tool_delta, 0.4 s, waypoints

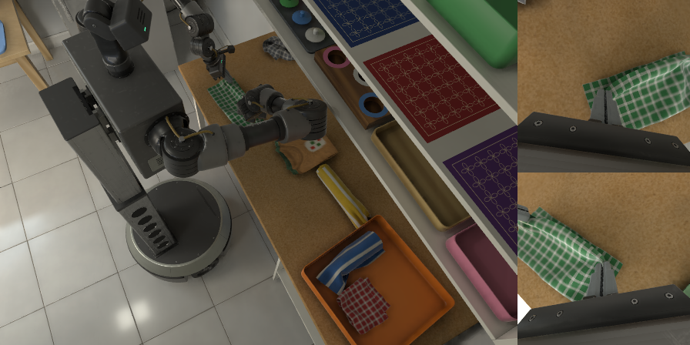R 18 1289 893, 11 86 49, 98 0 -21, 2. L -92 1289 1065, 45 89 0, 0 0 -100, 2. Base. Camera 2175, 2 90 44, 100 -2 0

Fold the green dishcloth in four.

R495503517501500501498 L502495519500500500498 B500500500
